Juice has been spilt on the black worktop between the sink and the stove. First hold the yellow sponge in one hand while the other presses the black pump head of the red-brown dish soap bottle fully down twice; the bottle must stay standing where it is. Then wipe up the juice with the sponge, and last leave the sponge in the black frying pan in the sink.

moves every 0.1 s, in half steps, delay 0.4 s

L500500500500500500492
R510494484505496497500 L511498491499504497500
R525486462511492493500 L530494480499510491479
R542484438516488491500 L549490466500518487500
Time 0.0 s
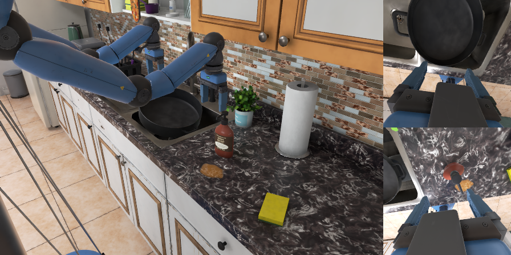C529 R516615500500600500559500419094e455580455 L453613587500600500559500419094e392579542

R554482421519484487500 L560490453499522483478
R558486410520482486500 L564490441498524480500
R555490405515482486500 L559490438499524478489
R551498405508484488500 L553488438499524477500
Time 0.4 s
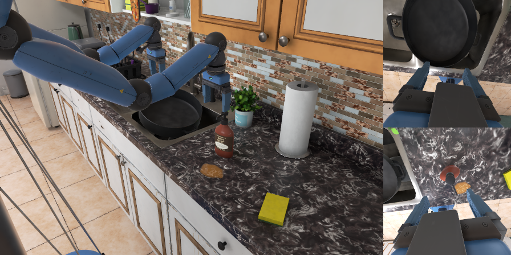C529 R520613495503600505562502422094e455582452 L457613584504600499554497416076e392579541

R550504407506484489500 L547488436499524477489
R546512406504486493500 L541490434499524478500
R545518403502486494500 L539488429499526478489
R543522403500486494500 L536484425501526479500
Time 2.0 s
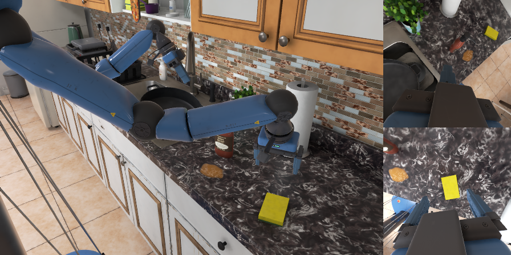C529 R557625415514594530590500456094e469580405 L493600526551583478479487403000e396588518

hold
hold
L500500500
R498500499
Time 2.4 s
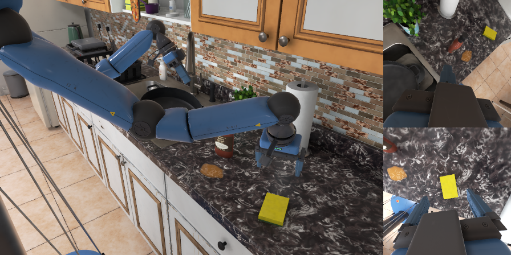C529 R557625414514594531590500457094e469579404 L493599525551583477478487403000e396588518

R498508499e498512499 L499508502e499510502
R500522500e498526499 L497522501e500524500
R500536500e498538499 L498536499e500538500
R500546500e497544501 L501546498e498544499
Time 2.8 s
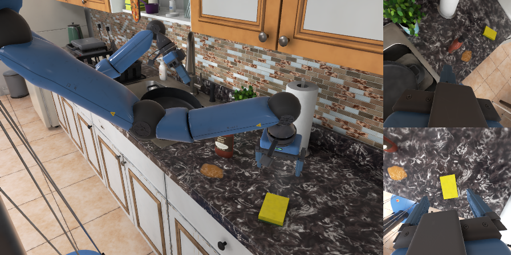C529 R557625414514594531590500457094e469579404 L493600525551583478478487403000e396588518

R500554500e497546501 L501556498e496548499
R500552500e497544501 L500552500e496546501
R500542500e498542499 L499542502e499542502
R500538500e500542500 L497540501e499542502
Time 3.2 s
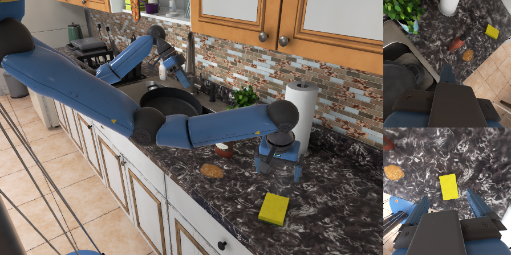C529 R557633414514594531590500457094e469586404 L493607525551583478478487403000e396596518

R500540500e500544500 L498542499e500544500
R500542500e498546499 L500542500e500544500
R500542500e497546501 L500542500e500542500
R498540499e498544499 L500540500e500542500
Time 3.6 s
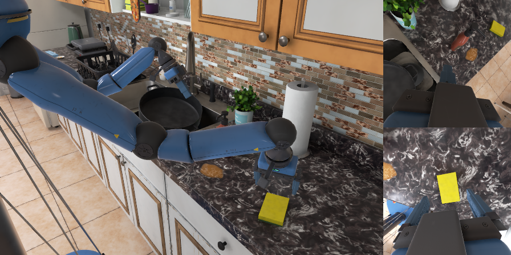C529 R557644414514594531590500457094e469596404 L493618525551583478478487403000e395605518

R498530499e500542500 L498530499e502538501
R500516500e500528500 L498514499e504524501
hold
hold
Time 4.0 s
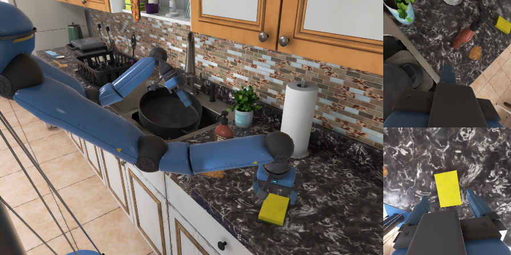C529 R557653414514594531590500457094e469606404 L493628525551583478478487403000e395615518

hold
hold
L500502500
R500508500
